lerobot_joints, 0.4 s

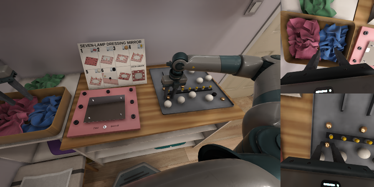R joints 77 65 -87 122 -99 85 -111, 488 -346 21, 0 0 -100, -20 -98 0, 37. L joints 83 57 -71 96 87 -104 44, 611 412 156, 0 0 -100, 12 -99 0, 60. Torso joints 646. Base. Head -19 49. Camera 129 -25 568, 62 -21 -76, -33 -95 0
{"right_j1.pos": 76.8, "right_j2.pos": 64.5, "right_j3.pos": -87.0, "right_j4.pos": 122.0, "right_j5.pos": -99.5, "right_j6.pos": 85.3, "right_j7.pos": -110.7, "right_grip.pos": 29, "left_j1.pos": 82.7, "left_j2.pos": 57.3, "left_j3.pos": -70.5, "left_j4.pos": 95.6, "left_j5.pos": 87.1, "left_j6.pos": -103.5, "left_j7.pos": 44.0, "left_grip.pos": 47, "t1.pos": 646.0, "forward.pos": 0.0, "left.pos": 0.0, "turn_left.pos": 0.0, "pan.pos": -19.0, "tilt.pos": 49.1}

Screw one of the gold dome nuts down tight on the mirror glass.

{"right_j1.pos": 76.7, "right_j2.pos": 64.5, "right_j3.pos": -87.1, "right_j4.pos": 122.2, "right_j5.pos": -100.1, "right_j6.pos": 85.1, "right_j7.pos": -110.5, "right_grip.pos": 0, "left_j1.pos": 82.7, "left_j2.pos": 57.3, "left_j3.pos": -70.5, "left_j4.pos": 95.6, "left_j5.pos": 87.1, "left_j6.pos": -103.5, "left_j7.pos": 44.0, "left_grip.pos": 47, "t1.pos": 646.0, "forward.pos": 0.0, "left.pos": 0.1, "turn_left.pos": 0.0, "pan.pos": -18.9, "tilt.pos": 49.1}
